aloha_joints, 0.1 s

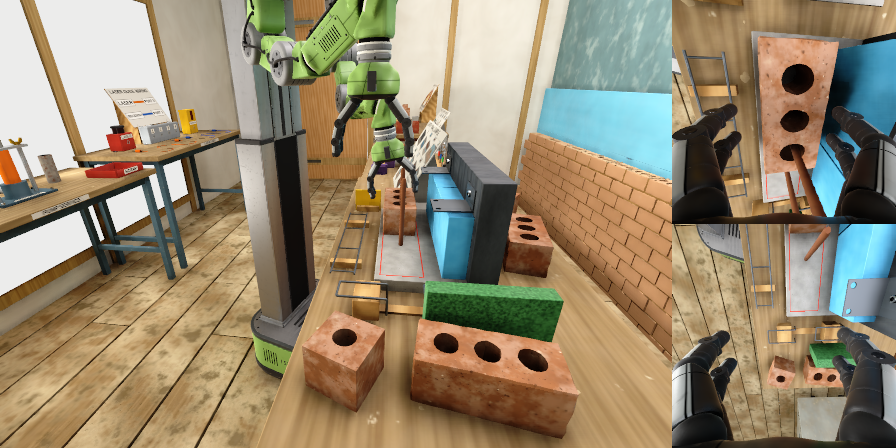R joints 28 -28 87 55 118 150 73, 415 -377 1049, 0 0 -100, 96 30 0, 120, tips 18 -68 146, 18 68 147, -18 68 147, -18 -68 147. L joints -50 -11 35 74 29 -116 -75, 366 -79 872, 16 6 -98, 94 30 17, 106, tips 18 61 146, 18 -61 147, -18 -61 147, -18 61 147. Torso joints 832. Base. Camera 644 -970 1167, -43 81 -40, 89 46 -3
[-0.872, -0.185, 0.606, 1.289, 0.508, -2.018, -1.302, 0.84, 0.018, 0.061, 0.146, 0.018, -0.061, 0.147, -0.018, -0.061, 0.147, -0.018, 0.061, 0.147, 0.491, -0.485, 1.510, 0.956, 2.060, 2.619, 1.270, 0.95, 0.018, -0.068, 0.146, 0.018, 0.068, 0.147, -0.018, 0.068, 0.147, -0.018, -0.068, 0.147, 0.832, 0.000, 0.000, 0.000]

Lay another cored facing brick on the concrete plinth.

[-0.896, -0.233, 0.645, 1.326, 0.537, -2.070, -1.255, 0.84, 0.018, 0.061, 0.146, 0.018, -0.061, 0.147, -0.018, -0.061, 0.147, -0.018, 0.061, 0.147, 0.491, -0.487, 1.512, 0.956, 2.060, 2.620, 1.269, 0.95, 0.018, -0.068, 0.146, 0.018, 0.068, 0.147, -0.018, 0.068, 0.146, -0.018, -0.068, 0.147, 0.832, 0.000, 0.000, 0.000]
